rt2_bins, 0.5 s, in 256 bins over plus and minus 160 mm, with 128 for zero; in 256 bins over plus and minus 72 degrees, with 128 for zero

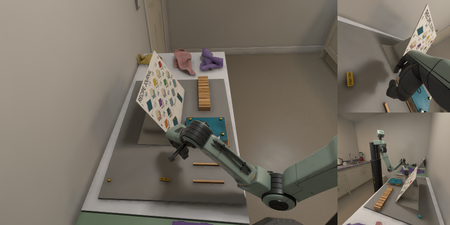R 590 -202 78, -6 -11 -99, 62 -78 5, 14, tips 22 33 129, 23 80 131, 8 52 89, -13 49 80. Base. Camera 499 372 817, 15 -73 -67, -99 -12 -8

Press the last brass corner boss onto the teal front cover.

0 215 170 119 127 127 143 225 128 128 128 128 128 128 128 128 128 128 128 128 128 128 128
